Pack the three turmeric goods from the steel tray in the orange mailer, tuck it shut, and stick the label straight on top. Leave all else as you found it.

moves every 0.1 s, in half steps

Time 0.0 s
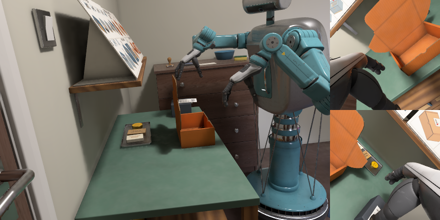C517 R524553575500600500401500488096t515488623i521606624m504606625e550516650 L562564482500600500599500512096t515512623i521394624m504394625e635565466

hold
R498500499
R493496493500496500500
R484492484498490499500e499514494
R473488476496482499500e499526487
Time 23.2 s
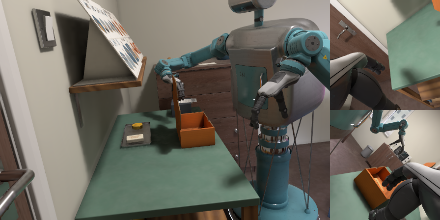C517 R506579566509593465539464415059t515510625i521584625m504584625e533542656 L567563426500600500592500540096t515512623i521394624m504394625e642564432

R412540519489500501500
R407540481495506503500
R414538452498510506500e457540430
R422534434502514507500e460528429
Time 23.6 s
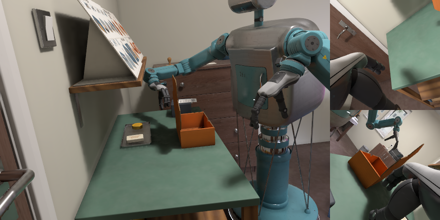C517 R487586564507591459538460417059t515510625i521584625m504584625e527551646 L567563426500600500592500540096t515512623i521394624m504394625e642564432

R428528423504518508500e460522427
R432524416503518509500
R438520411505516510500
R441518408508516509500
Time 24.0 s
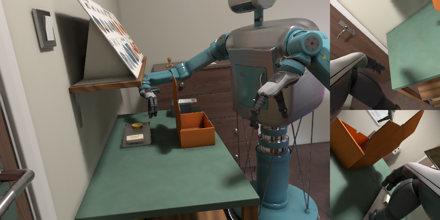C517 R472591546497592461530463412059t515510625i521584625m504584625e518555629 L567563426500600500592500540096t515512623i521394624m504394625e642564432

R446516405508518509500
R448516404508518509500
R452514405506516508500
R457512409506514506500
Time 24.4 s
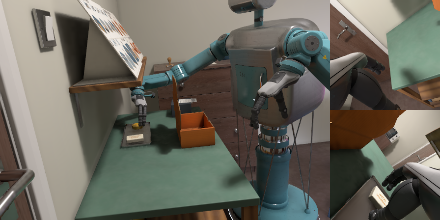C517 R460594527488593466521469407059t515510625i521584625m504584625e512554609 L567563426500600500591500540096t515512623i521394624m504394625e642564432

R467510427506512506500
R476508449505508506500
R487504475
R497502491
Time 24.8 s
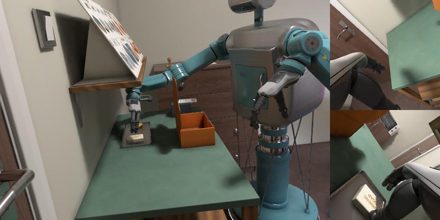C517 R455595516484594470517472405059t515510625i521584625m504584625e511552596 L567563425500600500592500540096t515512623i521394624m504394625e642564432

hold
hold
R501508498506502500500
R501512496514502502500
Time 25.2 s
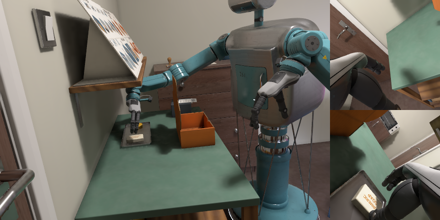C517 R455596515483594472516474405059t515510625i521584625m504584625e511551596 L567563426500600500592500540096t515512623i521394624m504394625e642564432

R502518494522502503500
R502522492526504504500
R500522494526506504500
R499524496522506503500
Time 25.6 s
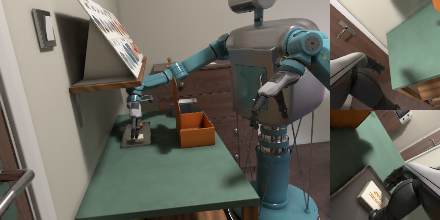C517 R455600515481597489514492401059t515510625i521584625m504584625e510549591 L567563426500600500592500540096t515512623i521394624m504394625e642564432

R501522496516502503500
R501520496510500501500
R500512500
hold
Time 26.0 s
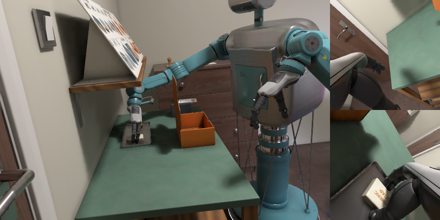C517 R455604514480598497513500401059t515510625i521583625m504584625e510548587 L567563426500600500592500540096t515512623i521394624m504394625e642564432

hold
hold
Rt500505500i500495500m500495500
hold
Rm500495500
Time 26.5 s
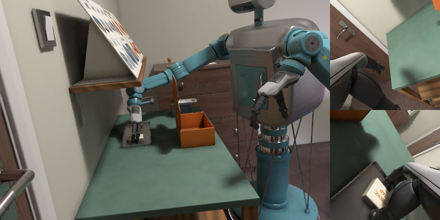C517 R455604514480598497513500401053t515513625i521582625m504581626e510548587 L567563426500600500592500540096t515512623i521394624m504394625e642564432

Rt500504500i500495500m500495500
Rt500504500i500495500m500495500
Rt500499500m500498500
Ri500495500m500500499
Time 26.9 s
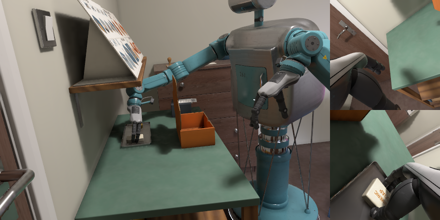C517 R455604514480598497513500401048t515514625i521578625m504577626e510548587 L567563426500600500592500540096t515512623i521394624m504394625e642564432

Ri501495500
hold
Rt500502500i501500500
Rt500509499i500496499m500498500
Rt501516498i499492499m500495500
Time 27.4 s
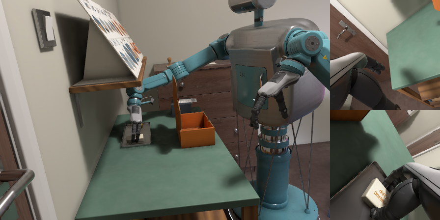C517 R455604514480598497513500401047t515515624i521577625m504577625e510548587 L567563426500600500592500540096t515512623i521394624m504394625e642564432

Rt501520497i499488498m500494499
Rt501518497m500494499
R500498500t501518497i500486498m500492499e496492505
R500488500e494488506
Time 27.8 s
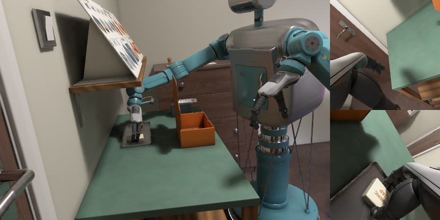C517 R455604514480598497513500401045t515516624i521576625m504576625e510547587 L567563426500600500592500540096t515512623i521394624m504394625e642564432

R499482502498500499500
R499480502494500500500t501519497m500493498 L500500500
R499484502488498498500
R499484502480496496500
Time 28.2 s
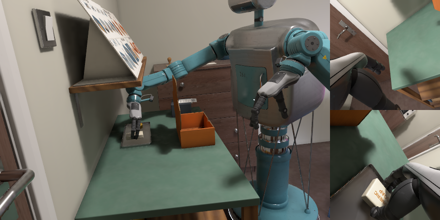C517 R455600515481598491514493401045t515516625i521575625m504576625e509547590 L567563426500600500592500540096t515512623i521394624m504394625e642564432

R499482504476494497500
R498480506473494498500
R499484504478496497500
R499488502484498497500
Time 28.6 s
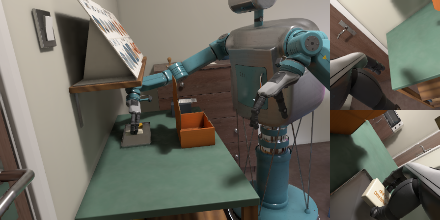C517 R455596515483595473517476404045t515516625i521575625m504576625e510550595 L567563426500600500592500540096t515512623i521394624m504394625e642564432

R500492500490498499500
hold
hold
hold
hold
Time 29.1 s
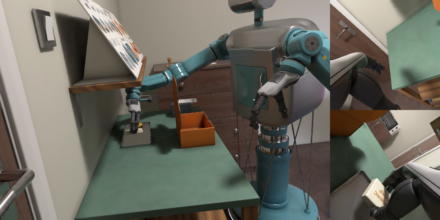C517 R455595515483594470517473405045t515516625i521575625m504576625e510551595 L567563426500600500592500540096t515512623i521394624m504394625e642564432

R509498518499498497500
R518496537495494494500
R526492563494492492500
R535488580492488491500
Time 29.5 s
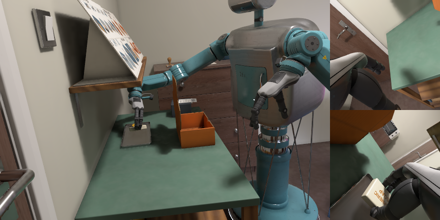C517 R459594524489594467520469407045t515516625i521575625m504576625e511553604 L567563425500600500592500540096t515512623i521394624m504394625e642564432

R545486592491486489500
R550484595492486487500e523506593
R552484594492486487500e526500590
R555482591493486487500
